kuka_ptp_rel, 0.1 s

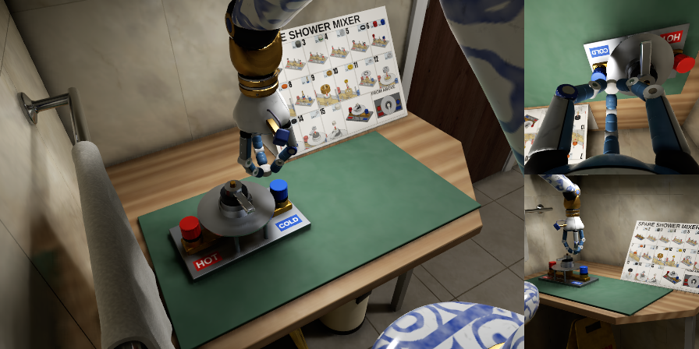R joints -27 31 -25 95 14 56 -53, 540 66 160, 1 -1 -100, 64 77 0, 17, tips 0 -17 146, 14 8 146, -14 8 146. Torso joints 526. Camera 76 300 566, 69 -34 -64, -48 -87 -6

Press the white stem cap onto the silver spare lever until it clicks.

PTP_REL {A1 -0.93, A2 1.00, A3 0.31, A4 -2.27, A5 0.05, A6 1.28, A7 1.69}
GRIP(1.8)
